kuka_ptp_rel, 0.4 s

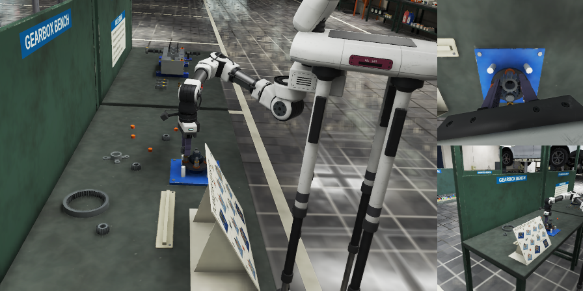R joints 24 106 -88 120 -75 84 62, 571 251 100, 0 0 -100, 55 -84 0, 37. Torso joints 632. Base. Camera 88 1651 786, 23 -89 -41, -96 -28 7

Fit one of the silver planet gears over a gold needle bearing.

PTP_REL {A1 -0.11, A2 -0.28, A3 -0.60, A4 0.12, A5 -0.55, A6 -0.39, A7 0.12}
GRIP(30.9)
